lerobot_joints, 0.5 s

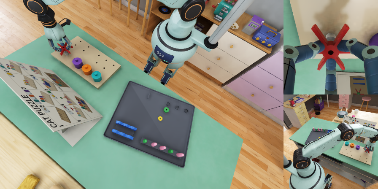R joints 43 59 55 5 61 -106, 462 -463 78, -1 -1 -100, 50 86 -1, 21, tips 0 -19 146, 17 9 146, -16 9 146. Torso joints 274. Base. Camera 697 154 688, -41 -13 -90, -57 81 14
{"j1.pos": 43.4, "j2.pos": 58.8, "j3.pos": 54.8, "j4.pos": 5.4, "j5.pos": 61.0, "j6.pos": -105.5, "grip.pos": 15, "thumb_x.pos": 0.0, "thumb_y.pos": -18.5, "thumb_z.pos": 146.2, "index_x.pos": 16.9, "index_y.pos": 9.4, "index_z.pos": 146.0, "middle_x.pos": -15.6, "middle_y.pos": 9.5, "middle_z.pos": 145.8, "t1.pos": 273.8, "forward.pos": 0.0, "left.pos": 0.0, "turn_left.pos": 0.0}

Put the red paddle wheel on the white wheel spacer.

{"j1.pos": 43.3, "j2.pos": 59.8, "j3.pos": 54.6, "j4.pos": 5.5, "j5.pos": 60.0, "j6.pos": -105.5, "grip.pos": 5, "thumb_x.pos": 0.0, "thumb_y.pos": -7.0, "thumb_z.pos": 141.0, "index_x.pos": 0.7, "index_y.pos": 0.4, "index_z.pos": 137.3, "middle_x.pos": -0.4, "middle_y.pos": 1.6, "middle_z.pos": 137.4, "t1.pos": 273.8, "forward.pos": 0.0, "left.pos": 0.0, "turn_left.pos": 0.0}
